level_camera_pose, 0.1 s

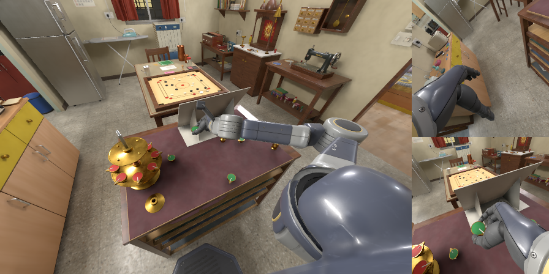R -42 407 459, -65 73 19, 27 0 96, 22, tips 15 21 124, 15 71 125, 7 45 63, -10 42 56, -22 42 51. L -671 462 45, 0 100 0, 50 0 -87, 96, tips 15 12 123, 21 -106 124, 4 -106 125, -13 -107 122, -28 -104 102. Base. Head -25 45. Camera 1445, 0 71 71, 100 0 0
R489602365435573519527500596022t500500500i500500500m500500500r500500500l500500500 L332615261500600500550500413096t500500500i500500500m500500500r500500500l500500500 B500500500 E500500

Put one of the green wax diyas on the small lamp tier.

R478598358433573513518500598007t501513497i501488497m500499501
